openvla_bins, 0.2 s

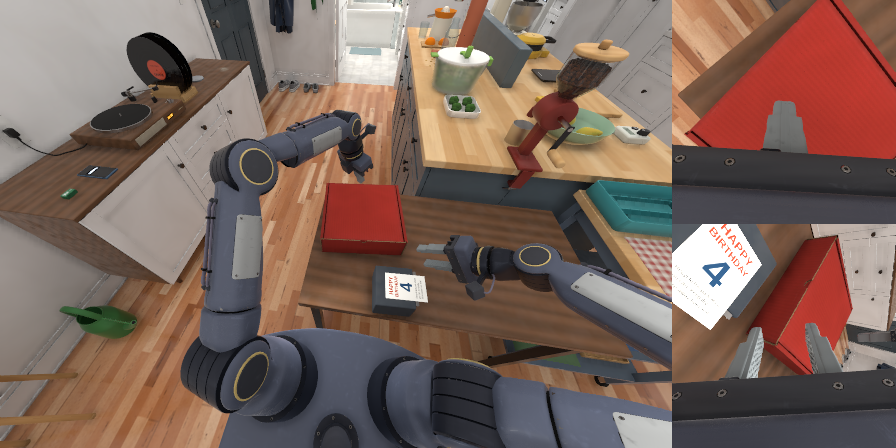R 236 84 587, -60 2 80, -51 -78 -36, 42. L 85 -157 777, 28 46 84, 62 59 -52, 0. Base. Camera 688, 0 -61 -80

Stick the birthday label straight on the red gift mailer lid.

137 135 124 132 112 117 98 131 129 122 133 136 155 6 128 128 128
